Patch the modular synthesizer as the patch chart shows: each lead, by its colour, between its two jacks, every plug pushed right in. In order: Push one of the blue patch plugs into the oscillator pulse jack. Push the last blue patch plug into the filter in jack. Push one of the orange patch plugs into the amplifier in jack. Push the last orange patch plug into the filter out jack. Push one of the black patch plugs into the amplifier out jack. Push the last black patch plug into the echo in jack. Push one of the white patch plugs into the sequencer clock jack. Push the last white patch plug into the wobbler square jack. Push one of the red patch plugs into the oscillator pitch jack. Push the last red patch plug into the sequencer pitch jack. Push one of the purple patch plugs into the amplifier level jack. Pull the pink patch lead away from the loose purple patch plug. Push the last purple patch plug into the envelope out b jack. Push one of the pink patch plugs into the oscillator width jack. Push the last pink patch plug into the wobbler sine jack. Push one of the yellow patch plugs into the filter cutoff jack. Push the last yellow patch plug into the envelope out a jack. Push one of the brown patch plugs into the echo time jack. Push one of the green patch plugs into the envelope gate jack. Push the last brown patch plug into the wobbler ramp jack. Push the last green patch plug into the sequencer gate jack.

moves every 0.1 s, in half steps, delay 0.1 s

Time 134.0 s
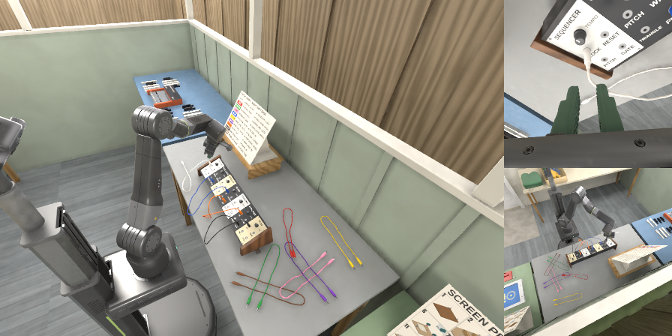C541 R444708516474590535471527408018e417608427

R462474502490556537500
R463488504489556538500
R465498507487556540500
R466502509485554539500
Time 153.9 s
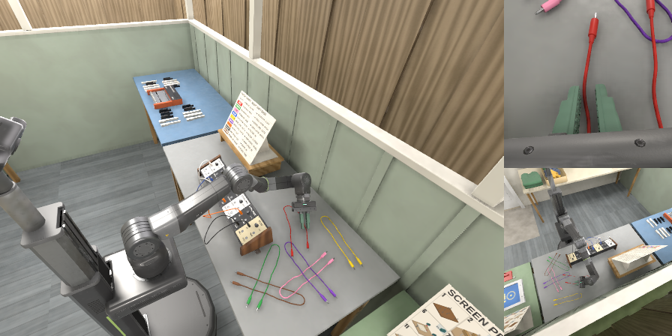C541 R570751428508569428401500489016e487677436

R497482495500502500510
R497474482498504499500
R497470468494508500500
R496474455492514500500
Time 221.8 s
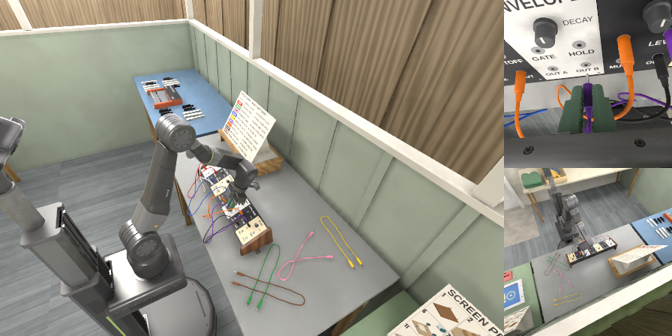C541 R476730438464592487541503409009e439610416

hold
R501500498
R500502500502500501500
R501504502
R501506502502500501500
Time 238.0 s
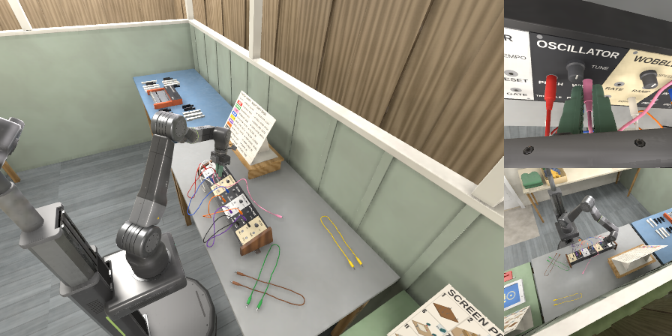C541 R457731497489595471573488433009e423624448

hold
hold
hold
R502504499
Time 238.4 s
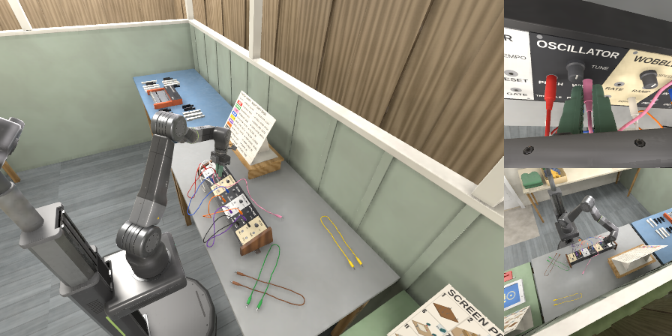C541 R457731497489595471573488433009e423624448

R501500498501500498510
R499498496501500498509
hold
hold
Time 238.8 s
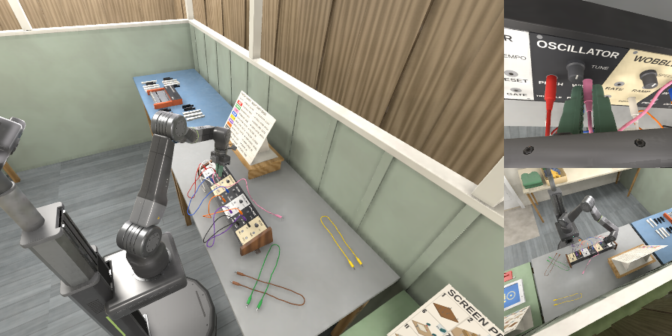C541 R457731497489595471573488432009e423623448

hold
hold
R500496500
R501484502
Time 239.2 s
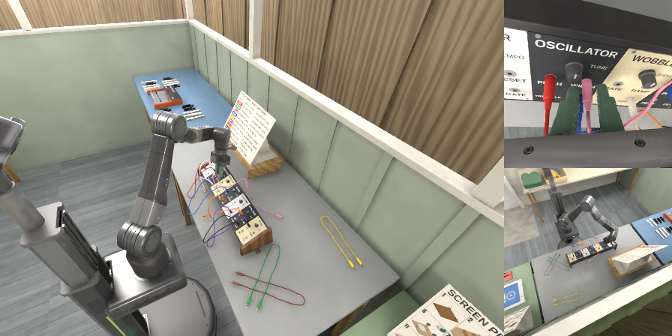C541 R458731496489595471573488433018e423623448

R502468507
R502448509
R499430510
R494412507
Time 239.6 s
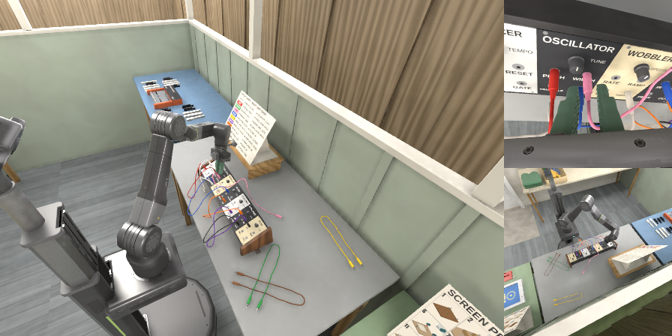C541 R458724498490595471573488433018e422622446

R492402498499504498521
R513404483496520486500
R542414470492536475500
R567444463488548468500
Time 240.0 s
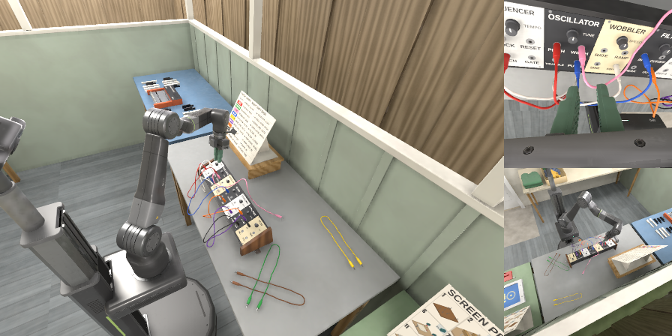C541 R458704498492595471568484428018e420616440

R580474460487552465500
R584500459488554463500
R587514456489554459500
R589530457489554459500
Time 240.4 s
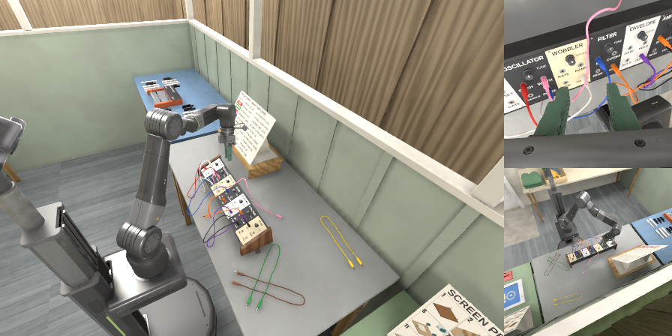C541 R475697490504593463529464411039e424616438

R587540456491552458500
R587550456494552457500
R586554454494552457500
R584558451494550457500
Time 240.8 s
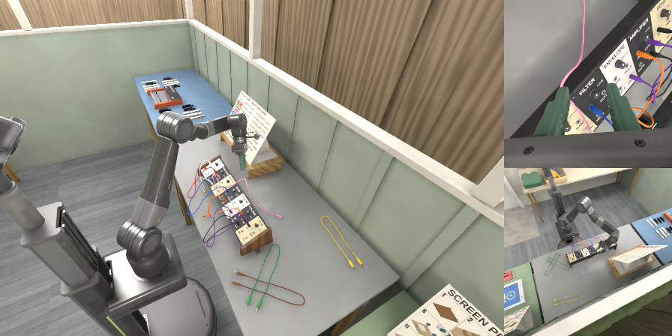C541 R494705481515587453479456413039e432621441

R584560451496548455500
R583562451499546452500
R581564448501544452500
R575564448502540455500
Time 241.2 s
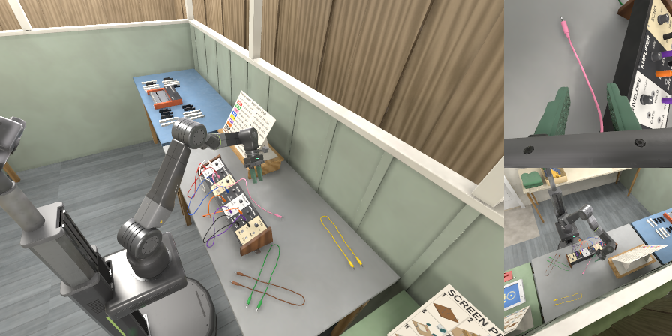C541 R513718471523579443435469431039e443630445

R568564451501534459500
R557562454501526467500
R547558459503520474500
R533548466503512482500
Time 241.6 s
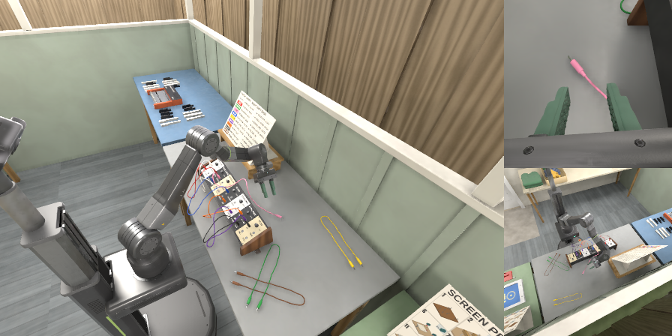C541 R530734459530571436412494453039e456642447

R521542471501506490500
R511534476
R505524483
R500512492501498502500
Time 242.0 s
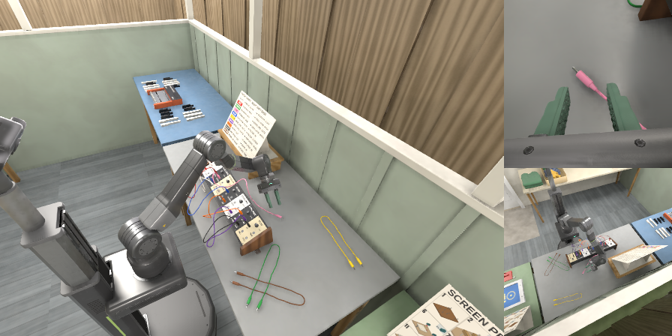C541 R534742454532569435410501457039e459645447

hold
hold
R503510490518482511493
R507522483533464522500
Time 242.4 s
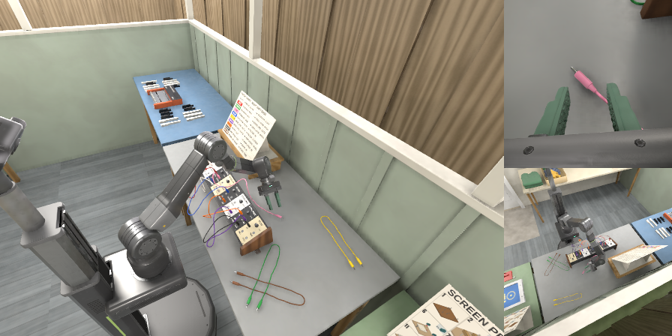C541 R534745453532571437411499454039e460643445

R508522477533466522500
R510522478527474516500
R514520481516484509500
R514516481507494504500
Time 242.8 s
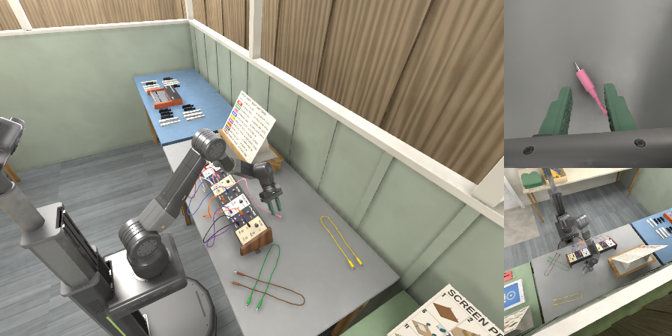C541 R536749449532586460423500436032e461636437

R510512486
R505506489
R502502494500498500500
R501500498500498500468
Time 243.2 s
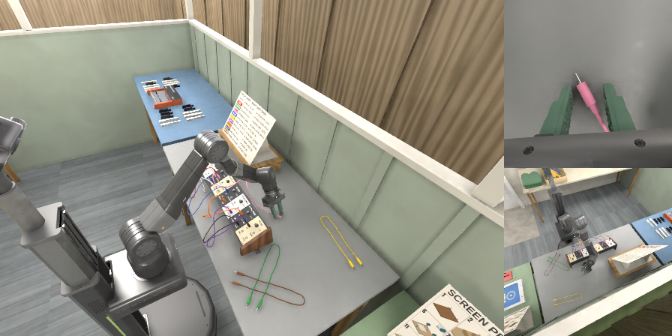C541 R539752446532588464425500434032e463637435

hold
hold
hold
R499500498
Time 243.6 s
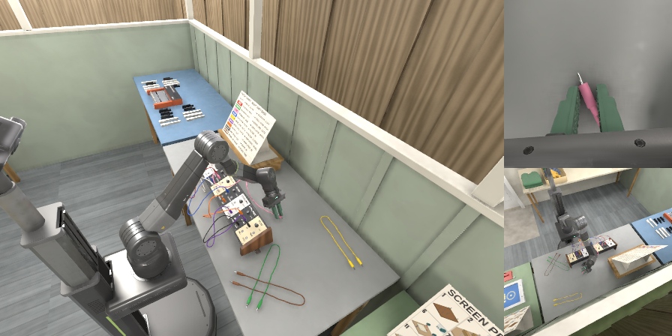C541 R539752446532588464425500434010e463637435

hold
hold
hold
R499484498
R499466498
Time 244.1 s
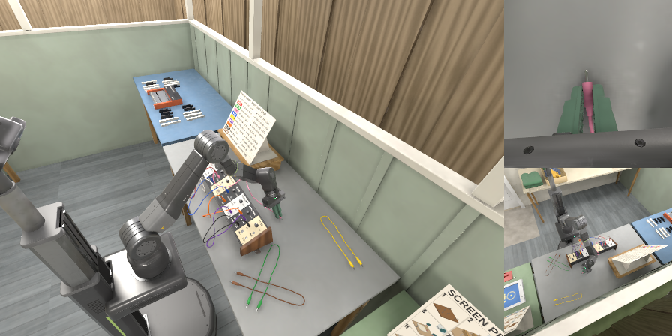C541 R539752446532588464425500434010e463637435

R497444497
R497428497499498502500
R492410498501496504500
R490394497500496506500
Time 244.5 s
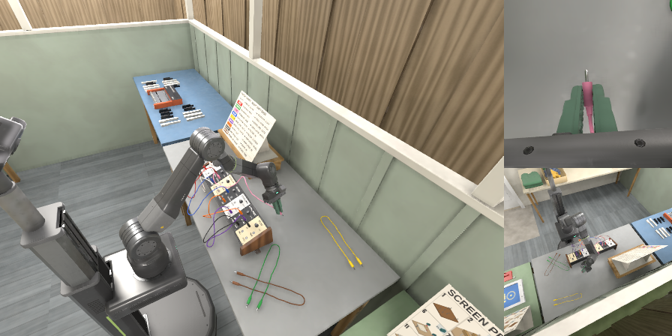C541 R539739446531588465426499433010e457628430

R486384498500494506500
R482380499500492506500
R475380501502490507500
R470380504504490507500
